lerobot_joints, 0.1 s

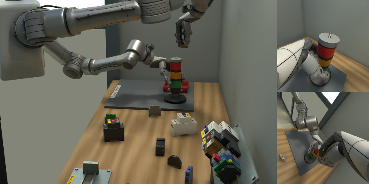R joints 90 54 -73 77 128 -71 -53, 707 -160 300, 0 1 -100, -3 100 1, 20, tips 16 32 134, 25 67 136, 7 69 135, -11 62 132. L joints 41 13 -46 92 7 -64 98, 726 -73 110, 23 -64 -73, -94 -33 0, 63, tips 12 -11 134, 25 -90 135, 6 -91 136, -12 -91 132. Torso joints 742. Base. Camera -206 -1614 656, 41 85 -32, 90 -44 -1
{"right_j1.pos": 90.1, "right_j2.pos": 54.0, "right_j3.pos": -72.8, "right_j4.pos": 77.3, "right_j5.pos": 128.1, "right_j6.pos": -71.1, "right_j7.pos": -52.9, "right_grip.pos": 19, "right_thumb_x.pos": 15.5, "right_thumb_y.pos": 32.1, "right_thumb_z.pos": 133.9, "right_index_x.pos": 24.8, "right_index_y.pos": 67.4, "right_index_z.pos": 136.1, "right_middle_x.pos": 6.9, "right_middle_y.pos": 68.9, "right_middle_z.pos": 135.3, "right_ring_x.pos": -11.0, "right_ring_y.pos": 61.7, "right_ring_z.pos": 131.7, "left_j1.pos": 41.4, "left_j2.pos": 13.2, "left_j3.pos": -45.7, "left_j4.pos": 92.2, "left_j5.pos": 6.6, "left_j6.pos": -64.1, "left_j7.pos": 98.2, "left_grip.pos": 61, "left_thumb_x.pos": 12.1, "left_thumb_y.pos": -11.2, "left_thumb_z.pos": 133.9, "left_index_x.pos": 25.5, "left_index_y.pos": -90.2, "left_index_z.pos": 135.3, "left_middle_x.pos": 6.4, "left_middle_y.pos": -90.6, "left_middle_z.pos": 135.6, "left_ring_x.pos": -11.8, "left_ring_y.pos": -90.6, "left_ring_z.pos": 131.5, "t1.pos": 742.0, "forward.pos": 0.0, "left.pos": 0.0, "turn_left.pos": 0.0}

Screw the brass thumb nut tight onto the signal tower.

{"right_j1.pos": 90.4, "right_j2.pos": 48.0, "right_j3.pos": -71.2, "right_j4.pos": 69.8, "right_j5.pos": 129.1, "right_j6.pos": -78.2, "right_j7.pos": -61.2, "right_grip.pos": 5, "right_thumb_x.pos": 19.4, "right_thumb_y.pos": 50.3, "right_thumb_z.pos": 128.5, "right_index_x.pos": 23.3, "right_index_y.pos": 54.9, "right_index_z.pos": 131.7, "right_middle_x.pos": 6.9, "right_middle_y.pos": 63.6, "right_middle_z.pos": 133.2, "right_ring_x.pos": -11.0, "right_ring_y.pos": 61.7, "right_ring_z.pos": 131.7, "left_j1.pos": 39.7, "left_j2.pos": 13.3, "left_j3.pos": -47.2, "left_j4.pos": 89.9, "left_j5.pos": 4.9, "left_j6.pos": -59.9, "left_j7.pos": 99.7, "left_grip.pos": 62, "left_thumb_x.pos": 12.1, "left_thumb_y.pos": -11.0, "left_thumb_z.pos": 133.9, "left_index_x.pos": 25.4, "left_index_y.pos": -90.5, "left_index_z.pos": 135.3, "left_middle_x.pos": 6.4, "left_middle_y.pos": -90.6, "left_middle_z.pos": 135.6, "left_ring_x.pos": -11.8, "left_ring_y.pos": -91.2, "left_ring_z.pos": 131.5, "t1.pos": 742.6, "forward.pos": 0.0, "left.pos": -0.1, "turn_left.pos": 0.0}
